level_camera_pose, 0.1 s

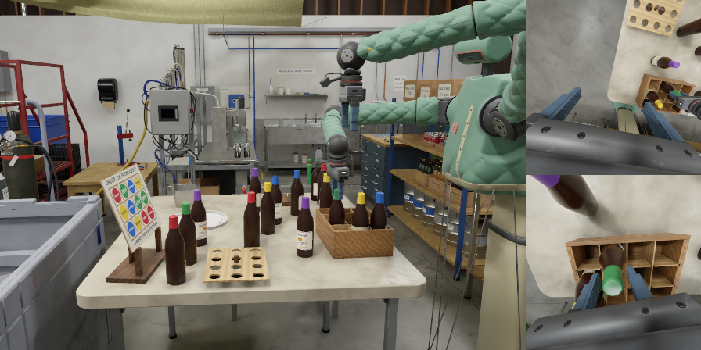R 304 440 1720, 2 100 0, -26 1 97, 48. L 268 121 1347, 0 100 0, -4 0 100, 110. Base. Camera 667, 0 20 98, 100 1 0
R576610680502600500474501597048 L567530587500600500496500600110 B500500500

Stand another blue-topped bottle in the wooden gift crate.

R576600680
